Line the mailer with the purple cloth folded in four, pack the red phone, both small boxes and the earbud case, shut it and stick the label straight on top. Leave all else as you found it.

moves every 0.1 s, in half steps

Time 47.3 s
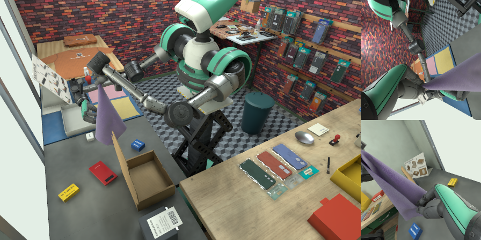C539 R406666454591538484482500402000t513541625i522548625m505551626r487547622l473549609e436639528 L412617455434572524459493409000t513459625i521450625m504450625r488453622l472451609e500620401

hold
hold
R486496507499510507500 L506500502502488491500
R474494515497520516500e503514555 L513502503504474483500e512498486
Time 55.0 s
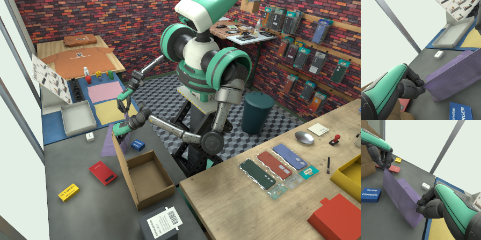C539 R421688496502595469416485448000t514542625i523549625m505551626r487547622l473549609e481639599 L425690443480598505598520505000t513459625i521450625m504451625r488453622l472451609e537659405

R441518495499512510500 L444514495493488502500
R433526493502514510500 L437524494e448492521
R430536493502514510500 L436532493
R436542496501510508500 L440538494500500503500
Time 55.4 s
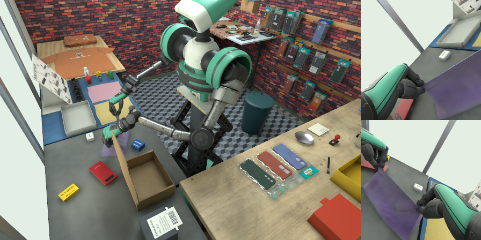C539 R407694495493595471412480456000t514542625i523549625m505551626r487547622l473549609e479647592 L412695441479598502598520508000t513459625i521450625m504451625r488453622l472451609e527658411

R446548496499506507500 L449546496
R450552497498502506500 L456548497499500504500
R456554497 L461548496500502506500
R460552498497500503500 L464548496500502506500
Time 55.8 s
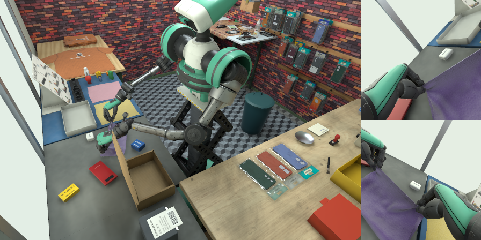C539 R397705494490595470412477458000t514542625i523549625m505551626r487547622l473549609e476652586 L402706441477597503597523508000t513459625i521450625m504451625r488453622l472451609e519657417

R470550498498500506500 L474548497499500507500
R484550500496500507500 L486546498498500509500
R496540502496500507500 L498540499498500509500
R502530501496500507500 L503528500499500507500
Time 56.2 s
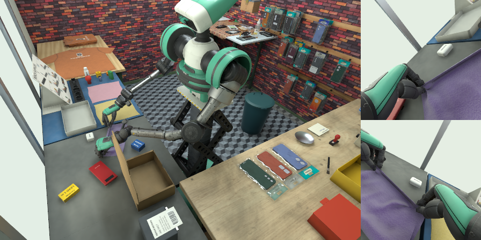C539 R393714494485594468414472458000t514542625i522549625m505551626r487547622l473549609e476656581 L399714441471596502596529507000t513459625i521450625m504451625r488453622l472451609e517658421

R500516500t503522490i497489495m499495496r500503500l499503500 L503516500t505478490i499512495m500502498r500497500l500498500
R497510500t502505497i499505501m499505499r500508500l499507500 L500514497t503495497i500498499m500493500r500493500l499490501
R493508496t501488499i500514501m499515500r499517501l499518500 L495514496t502511500i500487501m500485501r500483500l499483501
R491506498t502484500i500518500m500515500r500513500 L493512496t502516500i500483500m500488500r500486500l500482500
